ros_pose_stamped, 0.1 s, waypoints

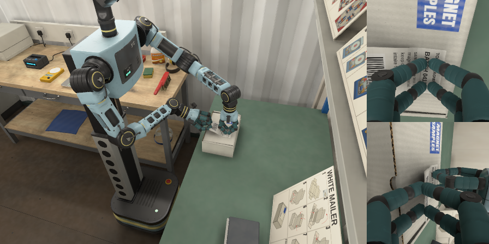R 468 57 967, 89 9 -45, 45 1 89, 0, tips 18 -9 126, 19 -2 122, -19 2 124, -19 -11 129. L 555 55 950, 0 0 -100, 100 7 0, 0, tips 19 8 129, 19 -8 130, -19 -9 129, -19 7 129. Base. Camera 660 -866 1846, -26 69 -67, 95 29 -6
right_pose: {position: {x: 0.4676, y: 0.0565, z: 0.9670}, orientation: {x: 0.581, y: 0.622, z: 0.395, w: 0.345}}
right_gripper: {position: 0.0000}
right_thumb: {thumb_x: 0.0182, thumb_y: -0.0095, thumb_z: 0.1259}
right_index: {index_x: 0.0186, index_y: -0.0017, index_z: 0.1220}
right_middle: {middle_x: -0.0186, middle_y: 0.0016, middle_z: 0.1243}
right_ring: {ring_x: -0.0186, ring_y: -0.0108, ring_z: 0.1286}
left_pose: {position: {x: 0.5547, y: 0.0548, z: 0.9501}, orientation: {x: 0.683, y: 0.730, z: 0.001, w: 0.001}}
left_gripper: {position: 0.0005}
left_thumb: {thumb_x: 0.0188, thumb_y: 0.0082, thumb_z: 0.1290}
left_index: {index_x: 0.0186, index_y: -0.0085, index_z: 0.1295}
left_middle: {middle_x: -0.0186, middle_y: -0.0093, middle_z: 0.1295}
left_ring: {ring_x: -0.0186, ring_y: 0.0071, ring_z: 0.1289}
base: {forward: 0.0000, left: 0.0000, turn_left: 0.000}

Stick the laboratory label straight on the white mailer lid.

right_pose: {position: {x: 0.4643, y: 0.0559, z: 0.9676}, orientation: {x: 0.583, y: 0.622, z: 0.393, w: 0.346}}
right_gripper: {position: 0.0335}
right_thumb: {thumb_x: 0.0192, thumb_y: -0.0238, thumb_z: 0.1325}
right_index: {index_x: 0.0186, index_y: 0.0290, index_z: 0.1326}
right_middle: {middle_x: -0.0186, middle_y: 0.0273, middle_z: 0.1320}
right_ring: {ring_x: -0.0186, ring_y: -0.0245, ring_z: 0.1316}
left_pose: {position: {x: 0.5556, y: 0.0566, z: 0.9433}, orientation: {x: 0.682, y: 0.732, z: 0.004, w: 0.001}}
left_gripper: {position: 0.0059}
left_thumb: {thumb_x: 0.0188, thumb_y: 0.0105, thumb_z: 0.1300}
left_index: {index_x: 0.0186, index_y: -0.0115, index_z: 0.1305}
left_middle: {middle_x: -0.0186, middle_y: -0.0102, middle_z: 0.1303}
left_ring: {ring_x: -0.0186, ring_y: 0.0110, ring_z: 0.1308}
base: {forward: -0.0001, left: 0.0003, turn_left: -0.001}
